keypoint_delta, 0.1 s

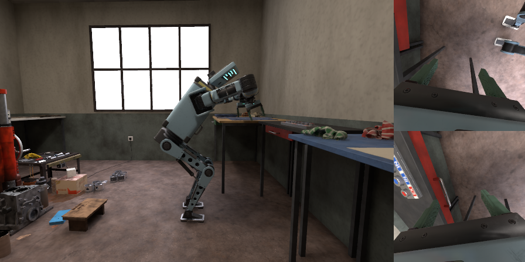R 473 60 1528, 38 93 -2, -93 38 3, 90. L 432 58 1801, 9 100 -1, -100 9 2, 90. Base. Camera 921, 0 11 99, 100 0 0

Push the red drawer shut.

done
